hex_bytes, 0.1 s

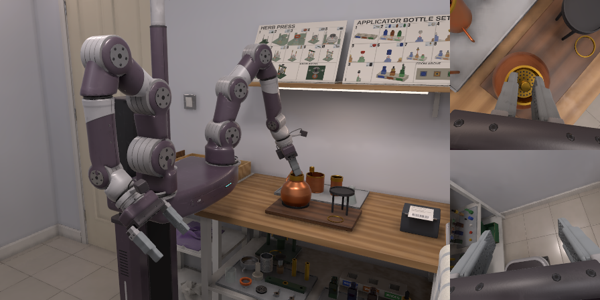R -129 405 792, 70 68 -23, -50 23 -84, 94. L 294 429 1449, 41 91 0, 2 -1 -100, 24. Base. Camera 591, 0 23 97, 100 0 0

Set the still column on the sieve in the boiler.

8008008008008008000008017FF7BF7F97F47FEBFD800800800
